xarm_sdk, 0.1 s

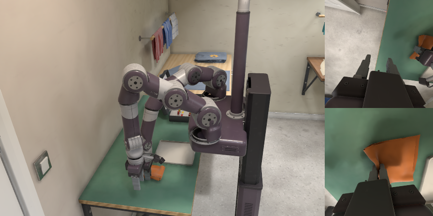R 367 100 14, 0 -3 -100, 3 -100 3, 9. L 338 302 159, -1 0 -100, 4 -100 0, 48. Base. Camera -44 1204 1040, 24 -85 -47, -97 -24 -6
right.set_servo_cartesian([366.5, 100.2, 14.0, 178.1, 0.1, 1.9])
right.set_gripper_position(84)
left.set_servo_cartesian([338.1, 302.2, 159.2, 179.9, 0.3, 2.1])
left.set_gripper_position(432)
base.move(0.0, 0.0, 0.0)

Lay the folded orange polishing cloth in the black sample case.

right.set_servo_cartesian([365.8, 98.2, 12.1, 177.7, 0.2, 2.0])
right.set_gripper_position(42)
left.set_servo_cartesian([338.3, 302.1, 159.4, 179.9, 0.4, 2.1])
base.move(0.0, -0.1, 0.0)
